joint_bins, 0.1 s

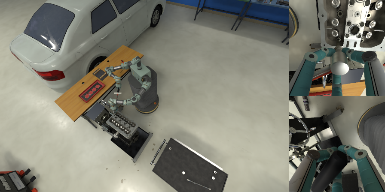R joints 85 33 -84 133 123 -126 1, 400 -125 917, 20 -6 -98, -76 61 -20, 2, tips 0 -5 144, 9 6 147, -9 7 147. L joints 96 26 -89 68 120 -110 -53, 650 197 979, 17 5 -98, 63 76 15, 15, tips 0 21 146, 12 -5 145, -11 -6 145. Torso joints 323. Base. Camera 627 1046 2515, -25 -43 -87, -78 62 -9

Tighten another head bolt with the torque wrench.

128 128 128 128 128 128 128 1 128 127 129 128 128 128 128 128 128 128 128 128 127 128 128 129 48 128 128 128 128 128 128 128 128 128 128 128 128 128
